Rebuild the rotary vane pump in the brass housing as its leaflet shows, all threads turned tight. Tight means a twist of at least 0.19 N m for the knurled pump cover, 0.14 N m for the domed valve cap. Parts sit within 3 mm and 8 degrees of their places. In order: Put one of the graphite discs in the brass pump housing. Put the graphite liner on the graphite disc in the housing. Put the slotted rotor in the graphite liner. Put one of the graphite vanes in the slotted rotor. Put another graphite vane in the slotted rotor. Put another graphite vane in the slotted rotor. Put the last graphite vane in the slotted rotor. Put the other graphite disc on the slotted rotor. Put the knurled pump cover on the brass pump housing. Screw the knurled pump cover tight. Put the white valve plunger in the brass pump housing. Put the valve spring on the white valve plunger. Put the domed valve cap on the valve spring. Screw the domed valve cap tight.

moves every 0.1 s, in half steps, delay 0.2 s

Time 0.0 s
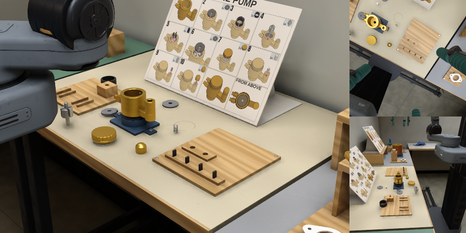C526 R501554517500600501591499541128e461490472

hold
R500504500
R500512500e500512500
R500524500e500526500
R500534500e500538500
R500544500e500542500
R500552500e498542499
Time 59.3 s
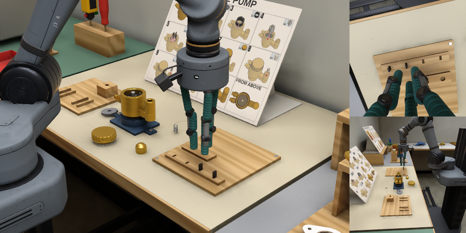C526 R509641503501600500404501529020e455541505

R501532498
R500522500
hold
R500502500
hold
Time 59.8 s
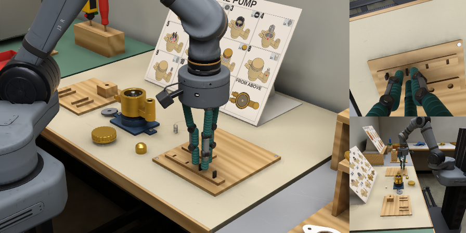C526 R509650502500600500405500531016e459544505

R500500500500500500484
hold
hold
hold
hold
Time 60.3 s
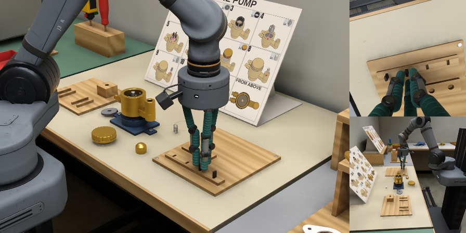C526 R509651502500600500405500531008e459544505

hold
hold
hold
R500482500
R500462500
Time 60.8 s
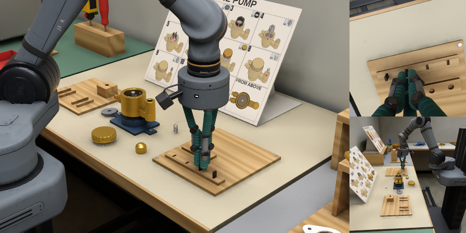C526 R509651502500600500405500531005e459544505

R498452499
R498458499
R500476500
hold
hold
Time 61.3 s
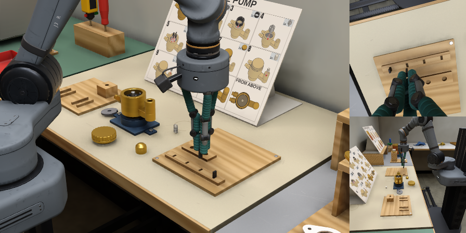C526 R509642502501600500405501531005e455541505

R500500500
R500498500501498498500
R500486500500494500500
R499470502500486500500
R490450513500474500500
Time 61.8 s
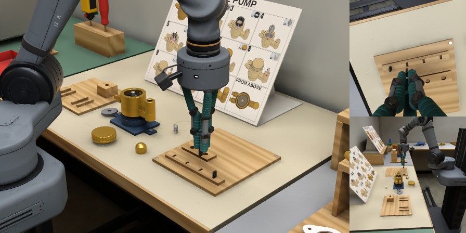C526 R509640502501600501405501530005e455541505

R481436526502462501500
R468444546499454502500
R458462563499452502500
R449480574499450502500
R445492576502450501500
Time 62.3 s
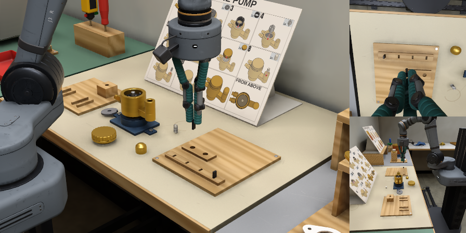C526 R505628508501600501400501504005e447537506

R446500575502452501500
R448502576502452501500
R448500576502452501500
R448500576502452501500e469504522
R448500576500452500500
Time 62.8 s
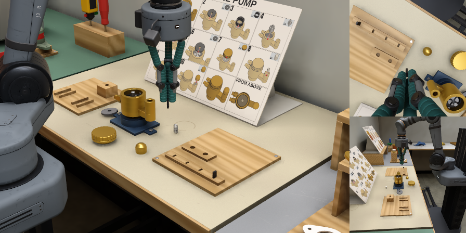C526 R490625531500600501411501454005e436536511

R448500576500452500500
R451500576500452500500
R452502574502452501500
R449506574503454500500
R452510567503458500500
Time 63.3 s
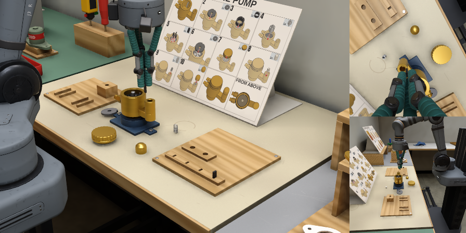C526 R476625551500600500441500419005e429537517

R468514546502468501500
R485518526502478501500
R494512511
R498504503503496500500
hold
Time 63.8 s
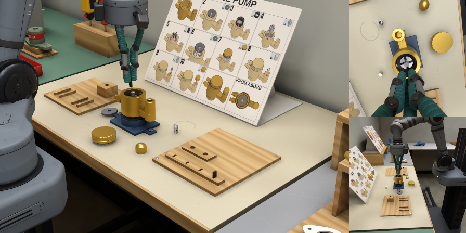C526 R467629564500600500468500405005e427538523

R501500498500500500500
R501502498
R501512498
R498522499
R500522500
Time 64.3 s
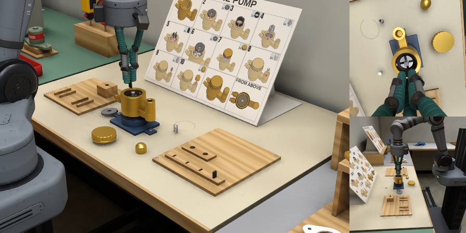C526 R467629565500600501469501405005e427538523

R500518500498498499500
R500516500
R500512500500500500500
R500506500
hold
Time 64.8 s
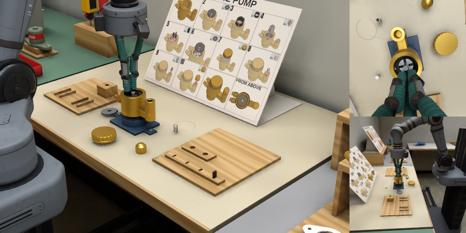C526 R466634564500600500470500405005e428539525

hold
R500500500500500500514
hold
hold
hold
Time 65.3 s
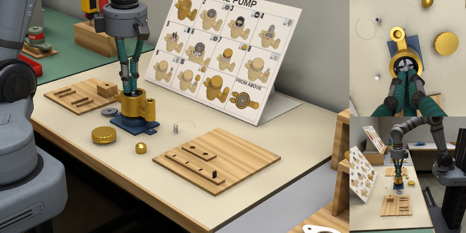C526 R467635564500600501469500405009e428539525

hold
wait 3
R501488498504504498500
R505476494511510496500
R517472478521518488500
R531476466529526484500
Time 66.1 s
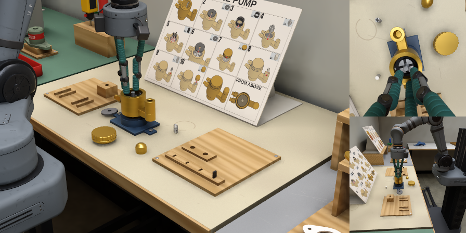C526 R467634564500600502468502405020e427538524

R538484456533530482500
R542492451532530484500
R544496448532532484500
R546496445529534484500
R550496437525538486500
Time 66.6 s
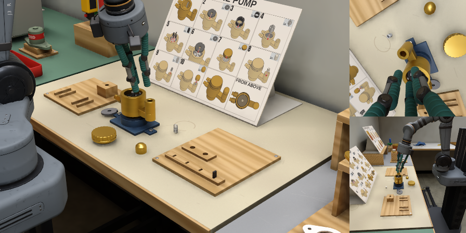C526 R475629555517595526450531419020e415534509

R554498431523540490500
R559500424515542496500
R561500418509546504500e528496509
R560500417507546508500e538496506
R561500416504546508500e542498501
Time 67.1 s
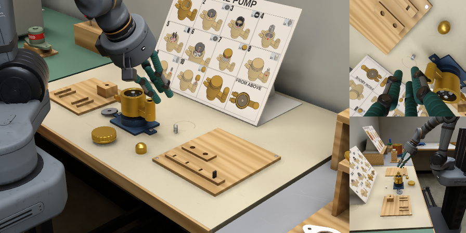C526 R489628537539585537430553451020e409535506

R558502419502544511500e543506490
R553502422500542517500e554504485
R550504427496540525500e568502489
R543506432493538530500e585500496
R537514440490534533500e589512494
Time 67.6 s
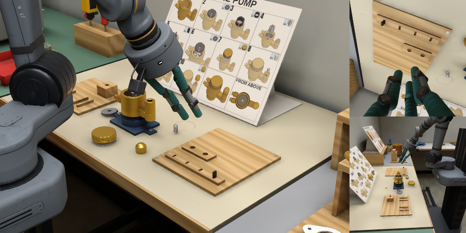C526 R505628514542588523412546487020e422535505

R532524444489532534500e597520488
R529536452489534534500e598526489
R521546466491532536500
R509546482493526530500
R502536491494518521500
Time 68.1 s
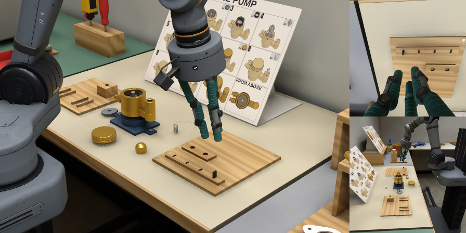C526 R515633498517598506402516515020e447538502

R498520499497510510500
hold
hold
hold
R501512498
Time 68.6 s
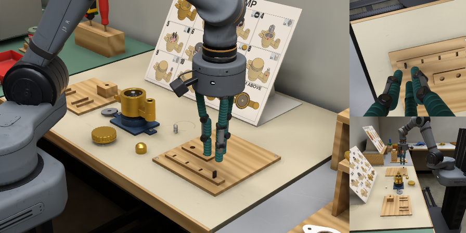C526 R516641496500600501404500530020e461543501

R502524497500502500500
R502534497
R501536498500502500496
R500532497
R501522498
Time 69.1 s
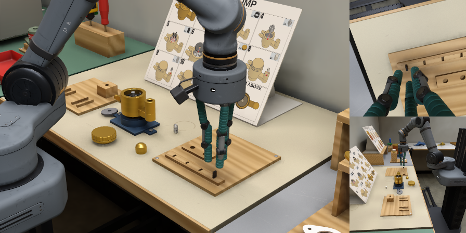C526 R516645495500600501405500530020e463544501

R500512500
hold
hold
R500500500500500500484
R500500500
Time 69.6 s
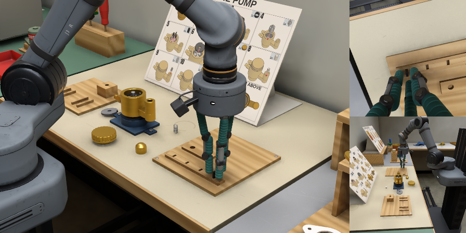C526 R516651495500600501405500531016e465546501

hold
hold
hold
hold
hold
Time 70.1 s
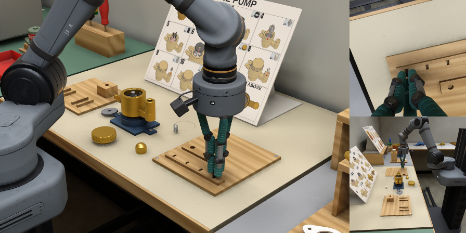C526 R516651495500600501405500531006e465546501

hold
R500480500
R500462500
R500454500
R500458500
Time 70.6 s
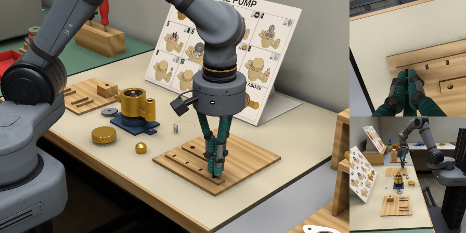C526 R516649495500600501405500531005e464545501

R500474500
hold
hold
R500500500
R500496500
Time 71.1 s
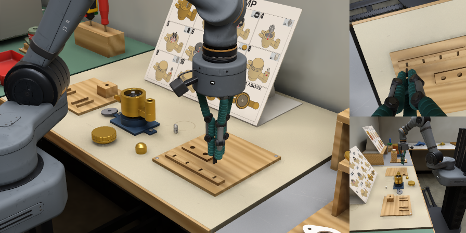C526 R516641495500600501405500531005e462543501

R500486500
R499470502
R490448513
R480434530
R465444554
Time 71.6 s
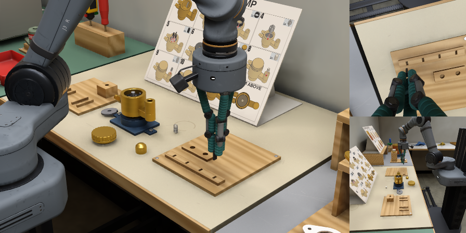C526 R516637495500600501405500531005e460542501

R453464572
R446484585
R445496586
R445500586
R445500586
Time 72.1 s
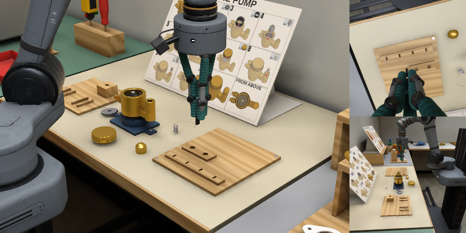C526 R506625511501600500405500531005e448538507

R444500585
R446500585
R446500585
R446500585
R445500586e470508530
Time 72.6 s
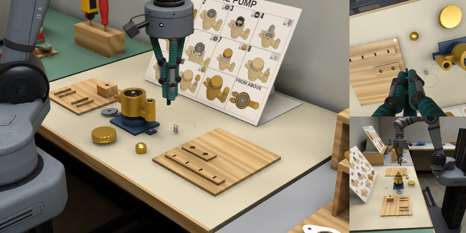C526 R491625534500600500405500531005e437537514

R446502585
R450506577501498498500
R457510570
R470514550
R482518527
